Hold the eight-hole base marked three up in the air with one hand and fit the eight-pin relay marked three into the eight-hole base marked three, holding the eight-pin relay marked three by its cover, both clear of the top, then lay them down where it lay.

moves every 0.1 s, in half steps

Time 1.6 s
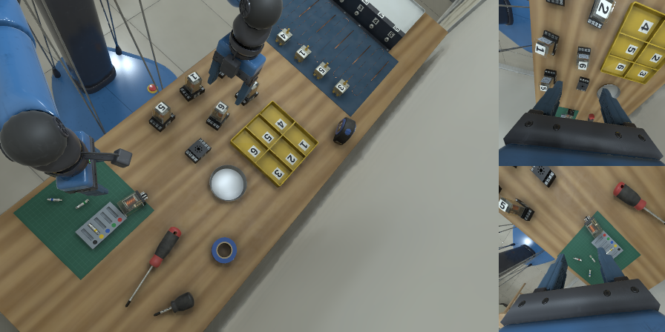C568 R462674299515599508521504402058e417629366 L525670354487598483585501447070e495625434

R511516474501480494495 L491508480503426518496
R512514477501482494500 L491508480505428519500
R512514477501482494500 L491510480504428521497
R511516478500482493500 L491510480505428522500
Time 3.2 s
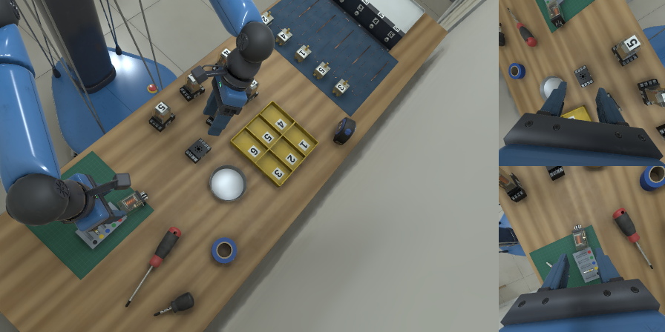C568 R467685288526595517556500417050e421624351 L518683338473590465476529593056e497622430

L494518487515432530500
L493518489514432532500
L495520490514434532500
L498518492512444526500
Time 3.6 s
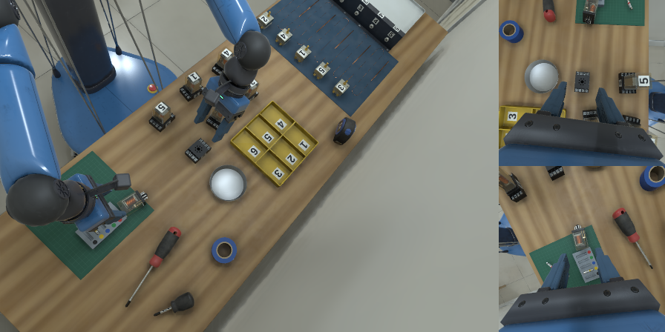C568 R467685288526595517556500417050e421624351 L517687335471587461429508570056e498622429

L499512495509458520500
L498506496506474513500
hold
hold
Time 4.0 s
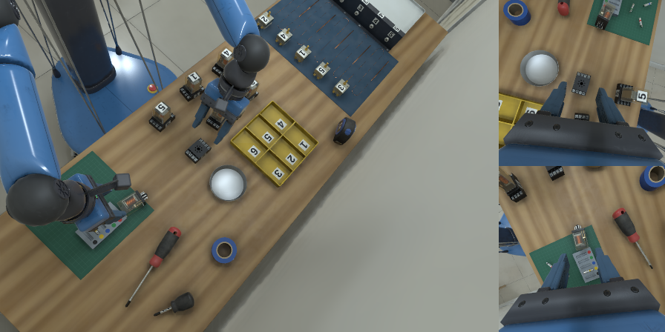C568 R467685288526595517556500417050e421624351 L516688335471587460419500558056e498621428

hold
R500506500 L499506502
R500520500e500518500 L499520502e499518502
R500532500e500536500 L500532500e499536502
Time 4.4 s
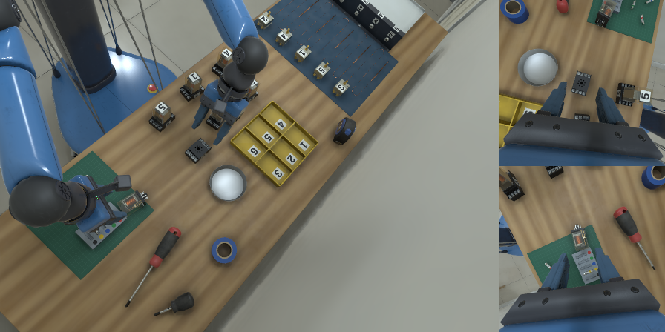C568 R467688288526595517556500417050e421625351 L516692335471587460419500558056e498623428

R500538500e500544500 L500538500e499544502
R500530500e500536500 L501532498e499536502
R500516500e500520500 L500518500e500522500
hold
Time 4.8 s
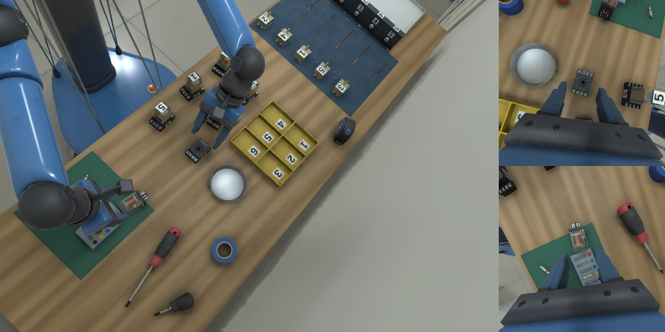C568 R468694288526595517556500417050e421633351 L516697335471587459419500558056e498631429

hold
hold
hold
R504520505500496500500 L495516492
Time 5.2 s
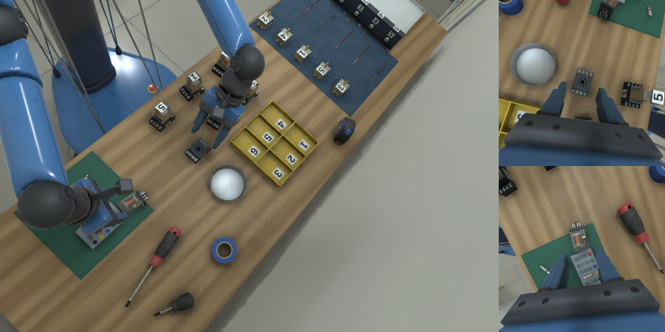C568 R468694288526595517557500418050e421632351 L516698335471587459419500558056e498630429

R508538507500494500500 L489534484
R510544506500494500500 L485542482
R509540505500494500500 L486538485
R508534507 L489532487
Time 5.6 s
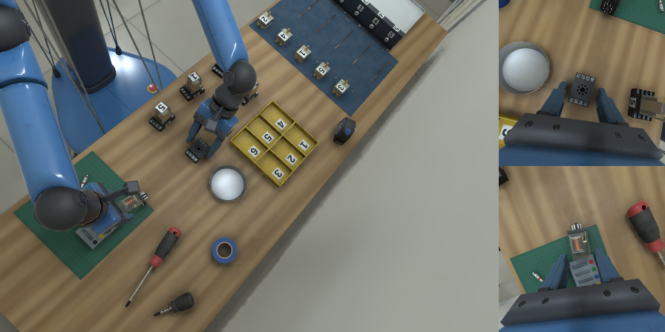C568 R469704289525595519560500420050e422632350 L513706331471587460419500558056e499627423

R506524506500498500500 L491522488
R502512504 L494512494
hold
hold
hold
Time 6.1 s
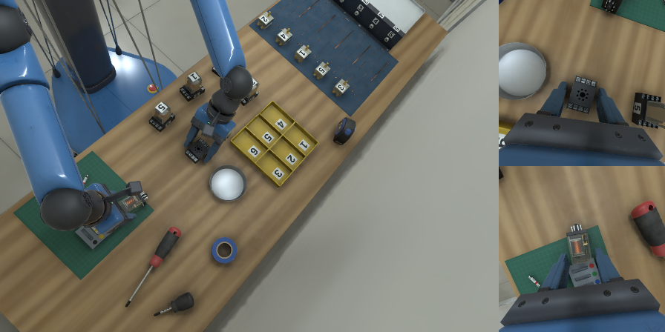C568 R470706290524595519561500421050e423631349 L512709330471587460419500558056e499625420

R500502500
R502506501498498499460 L500502500500500500460
R502504501498498499460 L500504500500500500460
R500500500500500500460 L500502500500500500460
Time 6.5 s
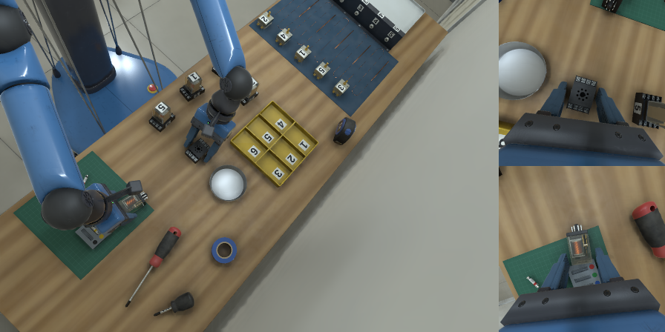C568 R470707290525595519562499421050e423631349 L512709330471587460419500558056e499625420

hold
R500500500500500500460 L500498500500500500460
R500500500500500500490 L500498500500500500460
R500500500500500500490
R500500500500500500490
hold
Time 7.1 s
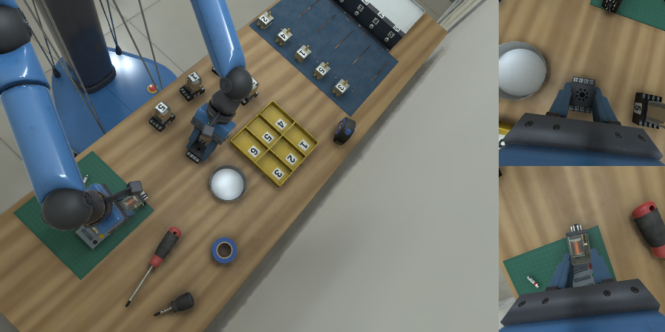C568 R470707290525595519562500421034e423631349 L512709330471587460419500558040e499625420

hold
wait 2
R501470503498498499500 L500488500
R504442505498492496500 L500476500
R511440513495474490500 L499468502
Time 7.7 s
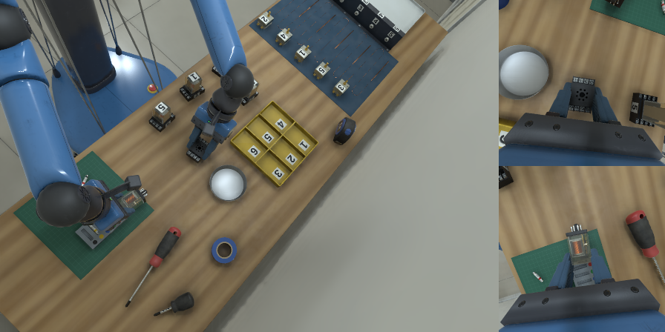C568 R471699290526595518566497425034e422632351 L512706330471587460419500558040e499626421

R516452519491458483500 L499462502497500501500
R519464523488450481500 L500458500493502500500
R521470524487446478500 L500458500489504503500
R522474525487446478500 L500458500481504505500
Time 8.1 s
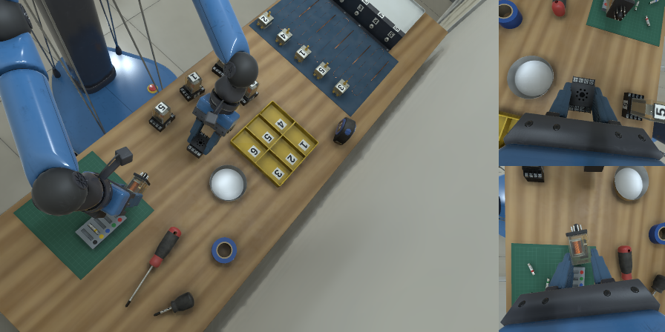C568 R475691296532592521587479456034e421634355 L512697330469583454420503560040e497629426

R522474525487448478500 L499458502476506504500
R522474525486448477500 L499458502475506503500
R521474524483448478500 L500458500473506502500
R521474524483450478500 L500460500473506502500
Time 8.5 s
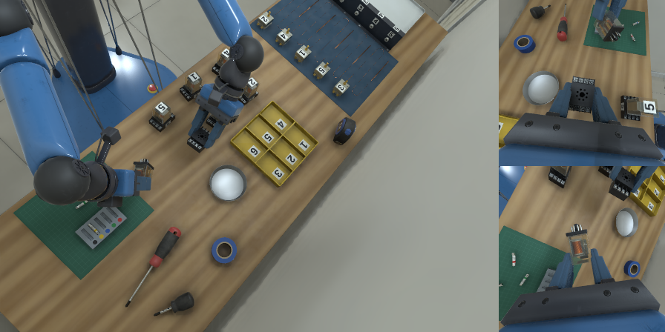C568 R480686301538589524592461497034e421635357 L512688330465572440422513562040e496633434

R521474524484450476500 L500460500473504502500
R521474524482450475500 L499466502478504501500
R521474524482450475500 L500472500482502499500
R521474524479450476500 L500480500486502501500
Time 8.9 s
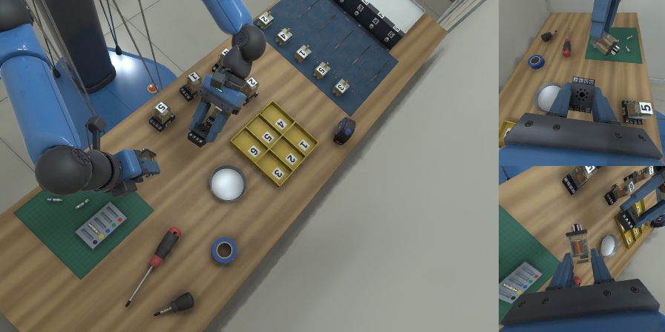C568 R485680306544585528577448537034e421636360 L512681330463562431424523561040e494636439

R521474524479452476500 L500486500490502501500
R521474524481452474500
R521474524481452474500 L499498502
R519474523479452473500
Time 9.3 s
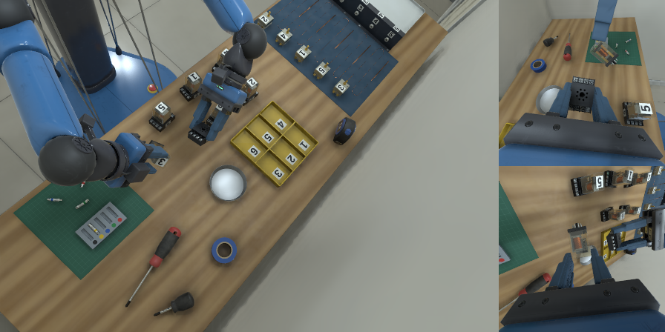C568 R490674312550581532546444569025e421636361 L512679330463560429424525560040e494636440

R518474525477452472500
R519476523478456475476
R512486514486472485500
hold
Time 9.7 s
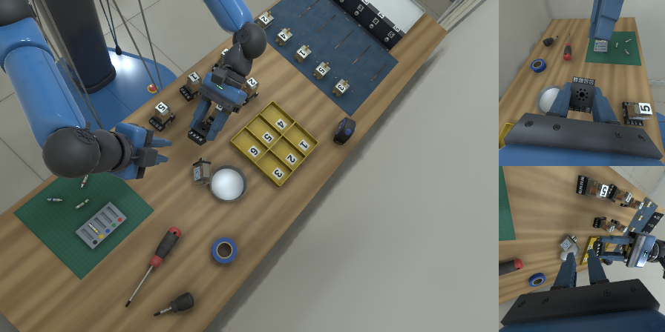C568 R493670315552577535517450585024e421637362 L512679330463560429424525560040e494636440

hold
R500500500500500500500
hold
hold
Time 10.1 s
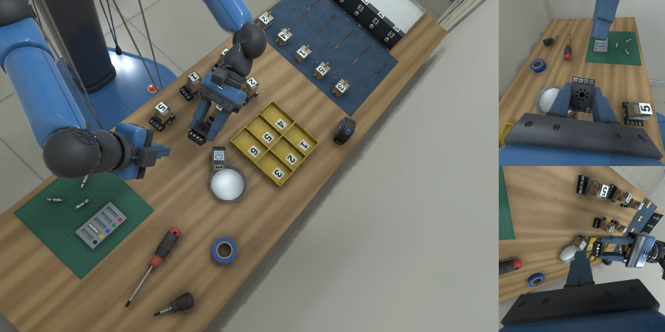C568 R493671315552577536517450585000e421637362 L512679330463560429424524560040e494636440

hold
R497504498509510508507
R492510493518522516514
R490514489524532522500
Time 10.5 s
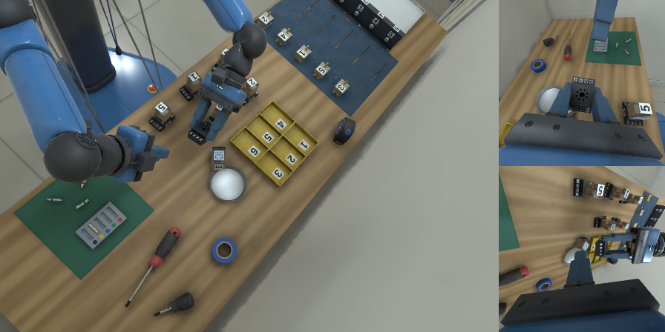C568 R492672314550578537531444577000e421636361 L512679330463560429424525560040e494636440

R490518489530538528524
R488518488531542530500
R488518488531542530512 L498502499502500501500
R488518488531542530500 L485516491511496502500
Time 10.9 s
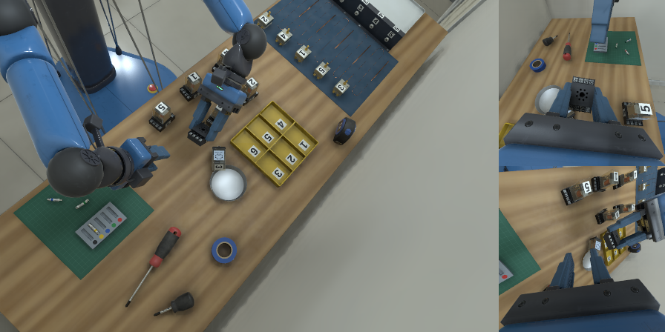C568 R489676312545580541564440547032e423635357 L512680330463561430424523560040e494636440

R488518488528540531509 L466532479524492503500
R488518488527540533500 L451546468533486504500
R488518488527542533509 L441558462539484500500
R489518487527542533500 L436562459542482497500
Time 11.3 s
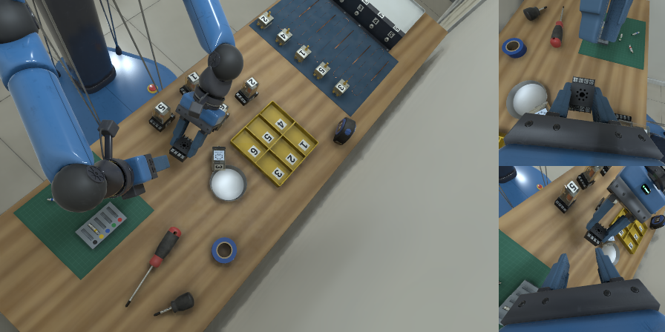C568 R487680309538581545587452511050e425633353 L500692322468577445418506556040e492633431

R488518488527542533505 L439560461535482496500
R487518487524542533500 L454558472525486494500
R487518490524540533500 L471554482515490495500
R490516489524540533500 L488542493
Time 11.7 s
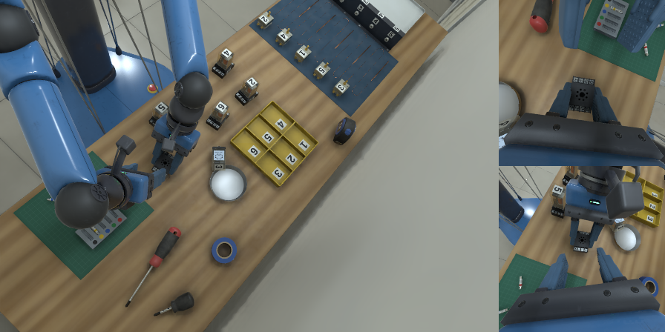C568 R484685307533580550594478474055e427630348 L491704316476586456413500548040e489625416

R490516489521538534500 L498532499503498499500
R491512492516532528500 L501524503
R494508494512522519500 L499516502
R497504498506510509500 L499510502
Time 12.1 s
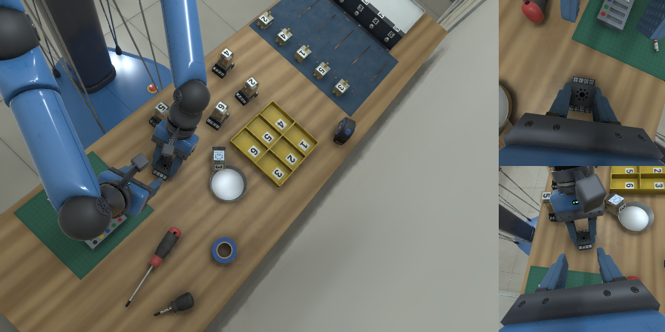C568 R483687305529580553588499453055e429627344 L491709317476587456412500548040e490621412

R498500499502504504500 L500502500500500500516
hold
hold
hold
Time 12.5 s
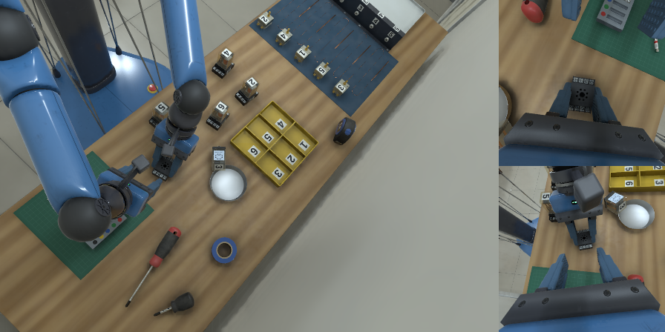C568 R483687305528580553588500452055e429626343 L491709317476587456412500548041e490621411

hold
hold
hold
hold
L498470499
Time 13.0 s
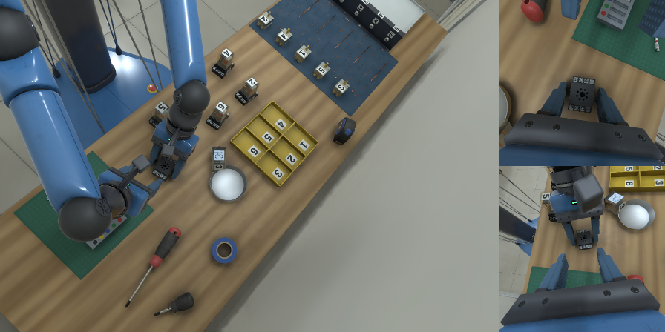C568 R483687305528580553588500453055e429626343 L491709317476587457412500548056e490621411

L504440500
L526432507508492495500
R502500504 L552434510519482493497
R516500517 L581440514526470488500
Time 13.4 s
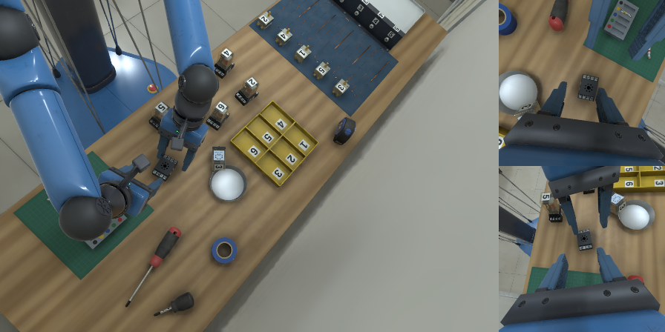C568 R483687306528580553588500453055e429626343 L499694318484591462408500540056e490625416

R529500529501498498500 L600446516531458484500
R531500533 L603448515530454481500
R526500530503500499500 L597452517526454481500
R514500515503500499500 L575462515519462484500
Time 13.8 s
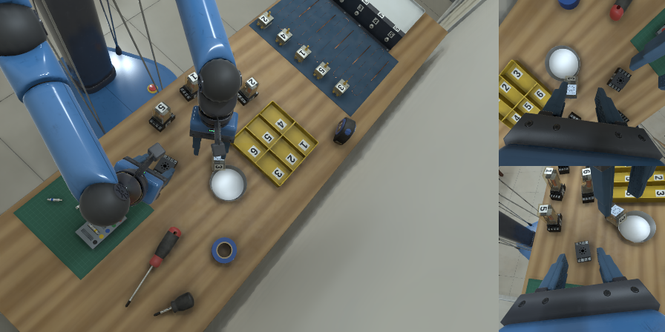C568 R489688312528579554588500453055e431628347 L521684321506598479401508508053e494620411

R504500505 L550472509513472487500
L527484505507484492500
hold
hold
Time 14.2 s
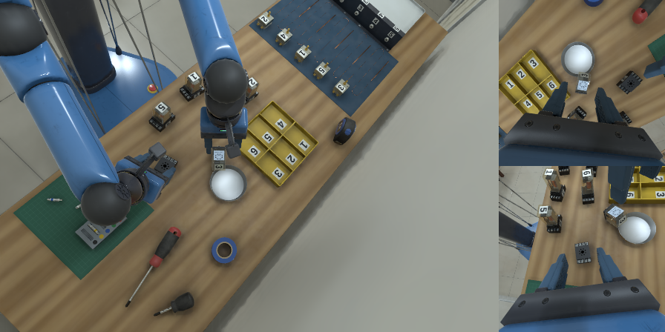C568 R489688312529579555589500453055e431628347 L525681322512598484401512499053e496617408

L500500500501500498500
hold
hold
L499500502
R500508500e499512502 L499510502e499512502
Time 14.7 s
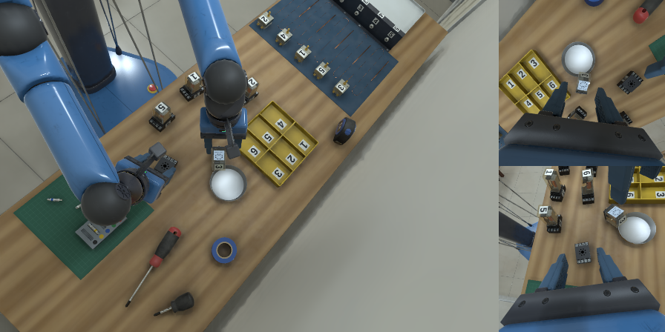C568 R490688312529579555589500453055e431628347 L525681322512598485401512499053e495617407

R500526500e499528502 L499526502e500528500
R500540500e500540500 L500538500e500538500
R500542500e500542500 L501542498e500542500
R500538500e499542502 L501538498e500540500
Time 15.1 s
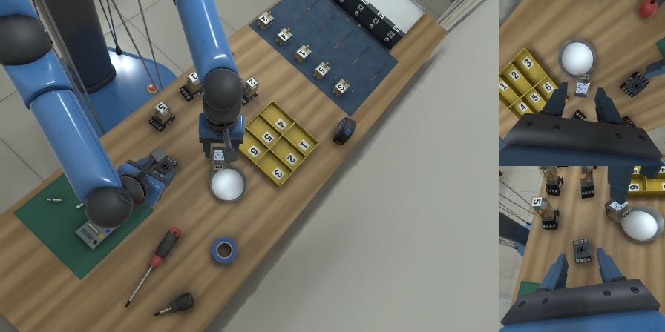C568 R490695312529579555589500453055e431635347 L525689322512598485401512499053e495624407

R500526500e499530502 L500526500e500530500
hold
hold
hold
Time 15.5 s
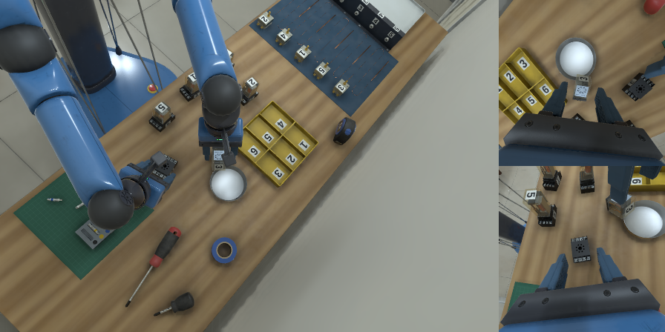C568 R490699312529579555589500453055e431639347 L525692322512598485401512499053e496628407

hold
hold
R503516511 L501518498
R507530523 L503536495
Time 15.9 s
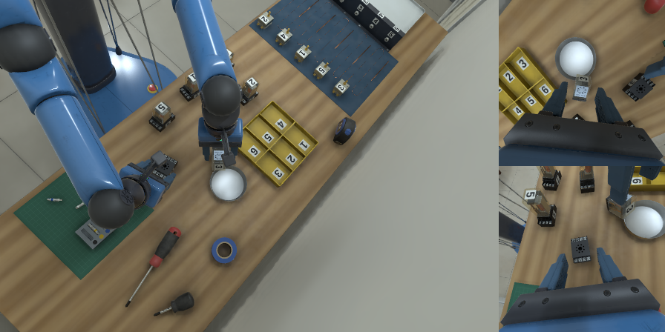C568 R490700313529579555589500453055e431639347 L525694322512598485401512499053e496627407

R508536526500502500500 L503540495503498499500
R509534524 L503536495
R508528521 L503532495
R508520514 L503524495
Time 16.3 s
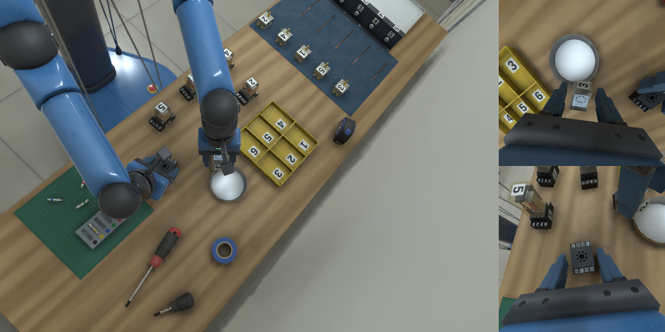C568 R492707318529579555588500453055e431641350 L526702320513598486401513498053e497623402

R503510507 L501512498
L500502500
hold
hold
hold
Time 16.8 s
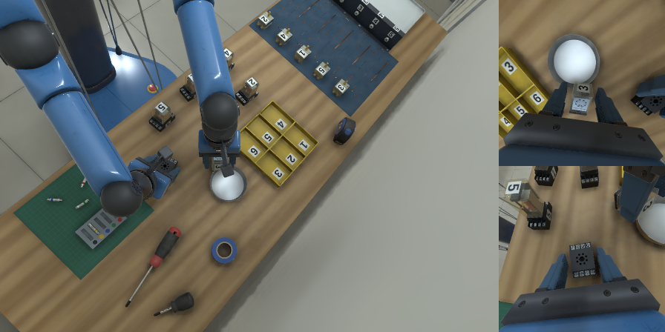C568 R492709319529579554588500453055e431641350 L526704320513598486401513498053e497621401

R500500500500500500460 L500500500500500500460
R500500500500500500460 L500500500500500500460
R500498500500500500460 L500500500500500500460
R500498500500500500460
R499500502500500500460 L500498500500500500460
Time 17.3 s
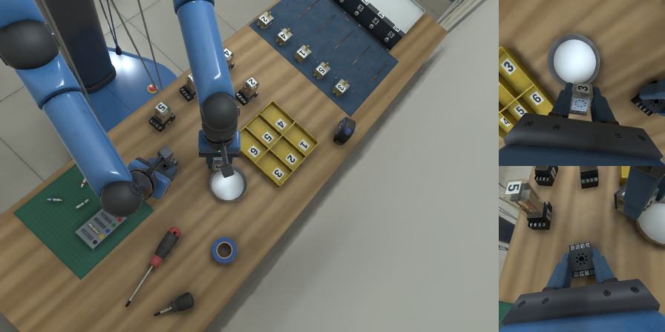C568 R492709319529579554588500453040e431641350 L526704320513598486401513498035e497621401

L500498500500500500490
L500498500500500500490
L500498500500500500490
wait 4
R502484501 L499470502
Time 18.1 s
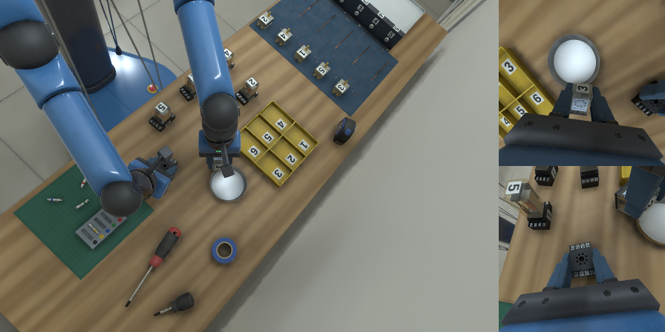C568 R492708319529579555588500453040e431641350 L527703320513598486401513498034e497621401

R502468501 L499440506496502502500
R502462504499500497500 L494436517489510507500
R505462508 L491442530483516513500
R512462512502498497500 L491444539479518515500
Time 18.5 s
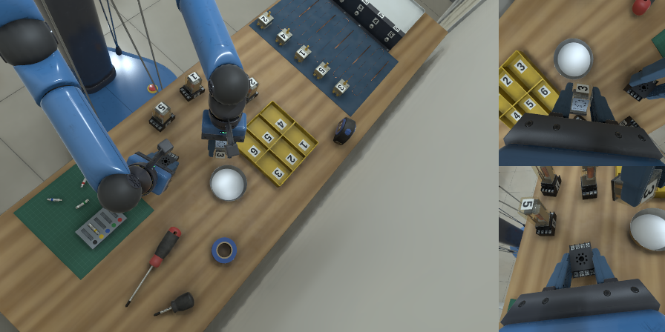C568 R493700320530578554588499453040e430642352 L525689324505597476400506505034e496632412

R527464521504498489500 L489442545469524516500
R541468532506498483500 L488438551461530514500
R549468539506498478500 L486434554456534511500
R553466544507498476500 L486430554452536506500
